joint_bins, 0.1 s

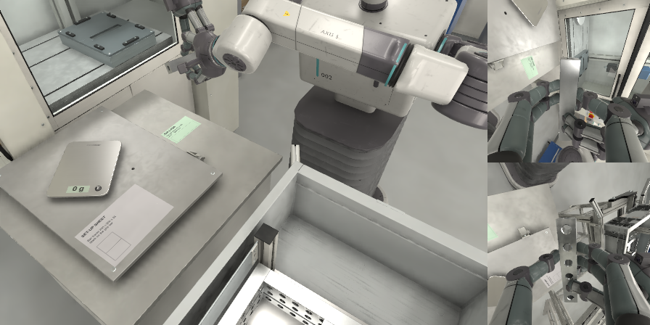R joints 37 125 -7 117 -27 72 118, 447 -278 1107, 15 49 -86, 21 83 51, 20, tips 0 -19 145, 12 18 146, -12 18 146. L joints 128 9 -87 91 140 -41 147, 496 -278 1105, -23 -83 -51, -13 -49 86, 17, tips 0 17 144, 12 -17 146, -12 -18 146. Torso joints 135. Camera 1008 244 1529, -56 -40 -73, -58 81 0

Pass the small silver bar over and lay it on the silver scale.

128 128 128 128 128 128 128 9 128 128 128 128 128 128 128 128 128 128 128 128 128 128 128 128 28 128 142 134 128 116 132 128 116 133 128
